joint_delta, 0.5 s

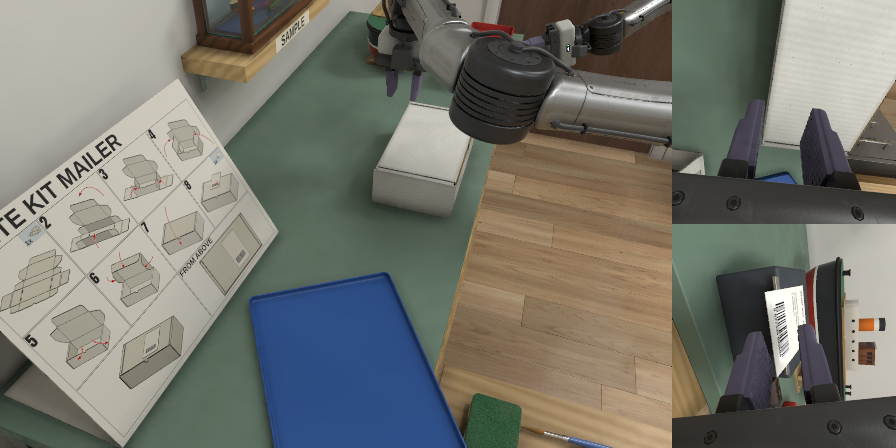R joints 77 69 -102 132 -12 -34 4, 490 -214 894, 82 49 -29, 27 10 96, 24. L joints 102 42 -97 91 99 -91 -27, 573 237 972, 0 0 -100, -97 -25 0, 32. Torso joints 381. Base. Camera 158 1059 1451, 42 -62 -66, -82 -57 0

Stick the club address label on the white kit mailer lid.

R401463566441326507620500 L500500500501500500501500 B500500500
